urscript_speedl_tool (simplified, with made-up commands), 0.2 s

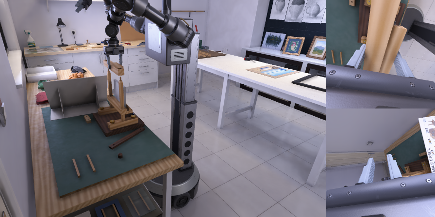R -554 22 1531, -27 51 -82, -26 78 57, 30. L -289 339 1296, 0 100 0, 86 0 51, 62. Base. Camera 736, 1 43 90, 100 -1 0

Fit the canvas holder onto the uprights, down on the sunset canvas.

right: speedl(in_tool([0.000, 0.000, 0.000, 0.00, 0.00, 0.00]), a=5)
right: rq_move(186)
left: speedl(in_tool([0.001, 0.006, 0.019, 0.00, 0.00, 0.00]), a=5)
left: rq_move(135)
set_base([0.000, 0.000, 0.00])
